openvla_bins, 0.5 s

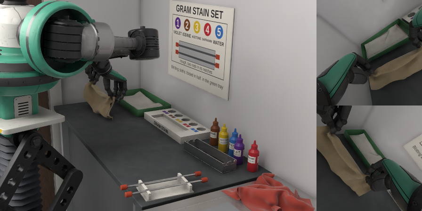R -184 -30 1676, -1 95 30, 63 -23 75, 0, tips 18 49 120, 24 60 125, 4 53 124, -12 52 122, -27 54 109. L -288 -106 1808, -2 96 29, -81 16 -56, 0, tips 14 -56 118, 23 -51 123, 3 -58 126, -13 -52 122, -28 -54 110. Base. Camera 1422, 1 -95 -31

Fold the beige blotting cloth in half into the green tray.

112 148 126 128 130 129 0 128 128 128 128 128 128 128 128 128 128 128 128 128 128 128 104 159 126 129 133 129 1 128 128 128 128 128 128 128 128 128 128 128 128 128 128 128 128 128 128
